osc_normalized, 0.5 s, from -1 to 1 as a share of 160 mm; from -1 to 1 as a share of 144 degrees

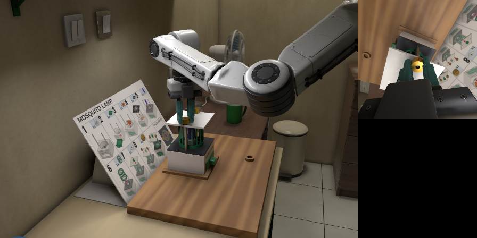R 786 -183 980, 0 0 -100, 99 15 0, 23. Base. Camera 857 765 1359, -5 -93 -37, -100 6 -3

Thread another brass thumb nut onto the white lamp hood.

[0.001, 0.001, -0.018, 0.000, 0.000, -0.125, 0.69, 0.000, 0.000, 0.000]
